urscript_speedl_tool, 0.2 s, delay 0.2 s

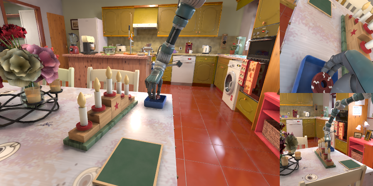R 87 248 746, 0 100 -1, -55 -1 -83, 43, tips 16 15 125, 24 73 126, 6 73 125, -10 42 56, -22 42 51. Base. Camera 297, 1 30 95, 100 -2 0

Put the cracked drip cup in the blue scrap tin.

speedl(in_tool([0.000, 0.003, 0.055, 0.00, 0.00, 0.00]), a=5)
rq_move(181)
set_thumb([0.000, 0.000, 0.000])
set_index([0.000, 0.000, 0.000])
set_middle([0.000, 0.000, 0.000])
set_ring([0.000, 0.000, 0.000])
set_little([0.000, 0.000, 0.000])
set_base([0.000, 0.000, 0.00])
